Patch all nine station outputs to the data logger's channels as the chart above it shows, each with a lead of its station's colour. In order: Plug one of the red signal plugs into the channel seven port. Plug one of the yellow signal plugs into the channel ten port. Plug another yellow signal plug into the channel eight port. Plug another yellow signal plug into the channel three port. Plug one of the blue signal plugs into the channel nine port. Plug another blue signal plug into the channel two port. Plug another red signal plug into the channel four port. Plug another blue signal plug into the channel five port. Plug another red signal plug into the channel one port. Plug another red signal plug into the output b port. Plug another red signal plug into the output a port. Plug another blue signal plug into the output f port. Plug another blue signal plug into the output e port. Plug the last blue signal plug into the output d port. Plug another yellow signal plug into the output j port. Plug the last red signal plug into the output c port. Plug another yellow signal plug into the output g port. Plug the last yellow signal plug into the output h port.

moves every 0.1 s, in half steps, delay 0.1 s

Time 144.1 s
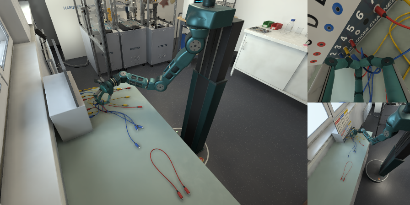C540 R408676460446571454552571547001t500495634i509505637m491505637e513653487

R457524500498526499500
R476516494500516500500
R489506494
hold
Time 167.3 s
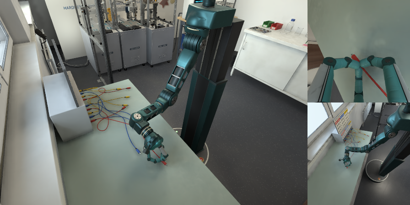C540 R512686362541581458443559558002t500493633i509505636m490506636e524650445

R499514502502500501500t500504498i488493491m512493491
R500520500t500505498i487493490m513493490
R502524496t500505497i486492489m513492489
R502522496t500506497i486492488m514492488
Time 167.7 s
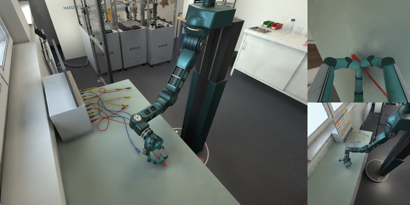C540 R512690362541581458443558558002t500494633i509505637m491505637e524650444

R504518497t500506496i485491487m515491487
R503510499
Rt500507496i484491486m516491486
R502502501i483490485m517490485
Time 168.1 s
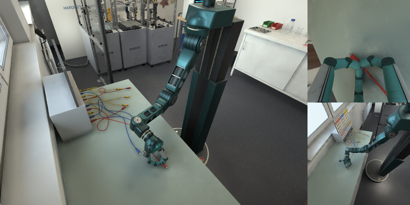C540 R513692361541581458443559558001t500494633i509505637m491505637e523649444

R499496502
R498486504t500508495
R498478504
R498476504
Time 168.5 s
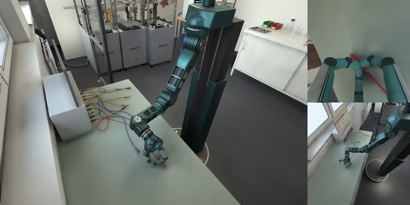C540 R512690361541581458443558558001t500495633i509505637m491505637e523650444

R495476504
R496484503
hold
R500498500
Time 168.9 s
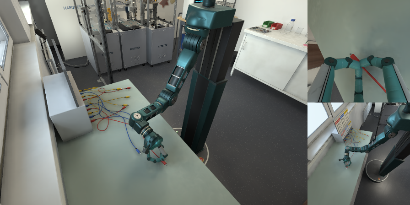C540 R512686362541581458443558558001t500495633i509505637m491505637e523650445

hold
hold
R491492509498512499500
R475480521496528498500
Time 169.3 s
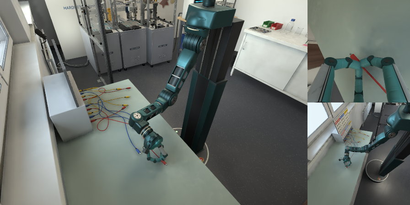C540 R512686362540581458444559559001t500495633i509505637m491505637e523650445

R451472544496542498500
R428468566498550499500
R414468579498552499500
R410468583498552499500
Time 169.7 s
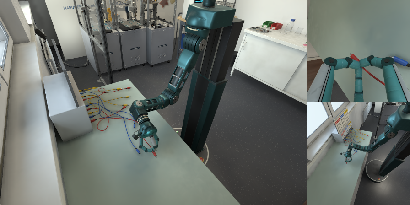C540 R499679373525580445466560572001t500495633i509505637m491505637e528657456

R406472586498550499500
R409474585500546500500
R409472585499546502500
R407472584499546502500
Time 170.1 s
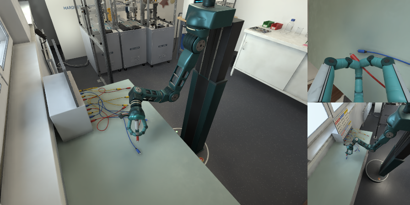C540 R478673392503579439495561579001t500495633i509505637m491505637e531660467

R406474586500548500500
R409474585500548500500
R407474584501546503500
R405474583501546503500
